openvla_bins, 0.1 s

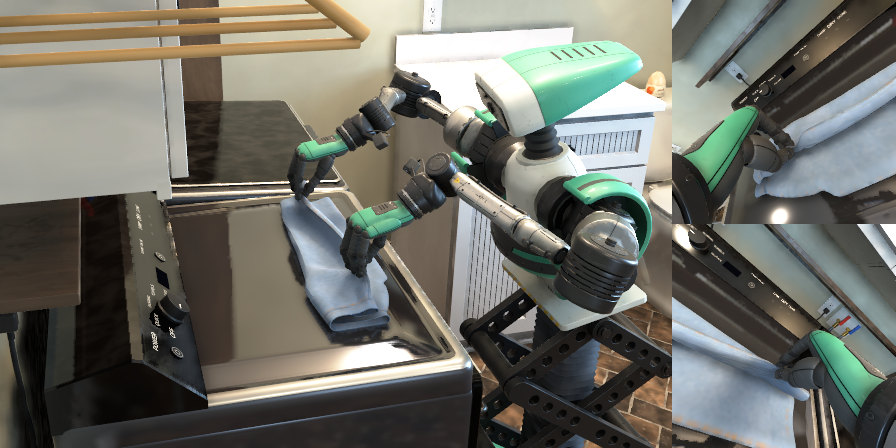R -69 -64 1795, -33 89 31, -90 -20 -38, 0, tips 15 43 125, 20 55 127, 2 49 125, -13 47 121, -27 48 109. L 35 72 1521, -26 90 35, 93 14 34, 0, tips 16 -38 124, 22 -50 126, 8 -49 125, -12 -47 122, -27 -49 109. Base. Camera 1734, 1 -90 -43

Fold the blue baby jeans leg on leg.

131 129 130 128 128 128 0 128 128 128 128 128 128 128 128 128 128 128 128 128 128 128 129 129 129 128 128 128 0 128 128 128 128 128 128 128 128 128 128 128 128 128 128 128 128 128 128
